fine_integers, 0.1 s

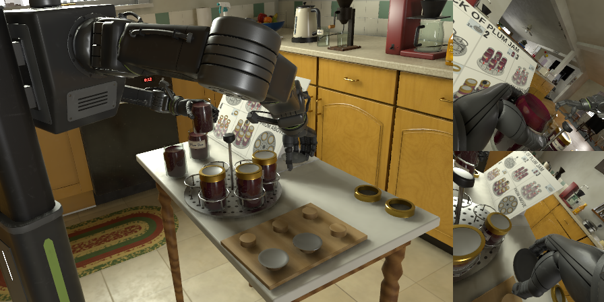R 381 -392 137, -1 0 -100, 97 25 -1, 50, tips 12 7 104, 18 70 105, 3 69 105, -10 64 102, -23 65 92. L 449 -31 177, -49 -86 -14, -87 49 0, 61, tips 12 -2 105, 17 -80 107, 3 -72 105, -10 -74 103, -23 -75 91. Base. Camera -354 -848 532, 68 62 -39, 65 -75 -7
38055,-39172,13742,-19176,-24853,105,5031,1235,666,10444,1800,7003,10512,339,6911,10514,-1017,6386,10202,-2301,6529,9175,44914,-3054,17672,8912,-15397,7765,6145,1178,-183,10487,1741,-7990,10695,306,-7188,10547,-1044,-7387,10251,-2338,-7526,9140,0,0,0

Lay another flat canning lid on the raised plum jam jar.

40283,-31107,17413,-19214,-24825,-6,3549,1249,954,10454,1788,6753,10514,319,6965,10513,-1019,6371,10200,-2298,6515,9175,46224,-6548,17626,7607,-16204,6349,4696,1507,-4488,9882,1731,-6136,10882,335,-5942,10224,-959,-6888,10241,-2381,-7443,9128,6,8,-2
